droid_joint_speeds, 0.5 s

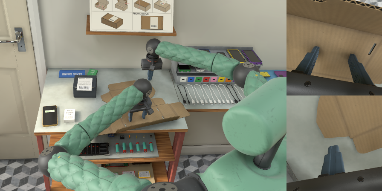R joints 88 21 -94 57 88 -81 47, 1034 -135 60, 7 -1 -100, 17 98 0, 0. L joints 62 28 -67 102 59 -99 65, 781 32 16, 15 0 -99, 0 100 0, 61. Torso joints 619. Base. Camera -291 508 1062, 72 -33 -61, -36 -93 8

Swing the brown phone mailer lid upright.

[-0.10, -0.06, 0.01, -0.12, -0.05, 0.07, -0.07, 1.00, 0.00, 0.00, 0.00, 0.00, 0.00, 0.00, 0.00, 0.44, 0.000, 0.000, 0.000, 0.000]
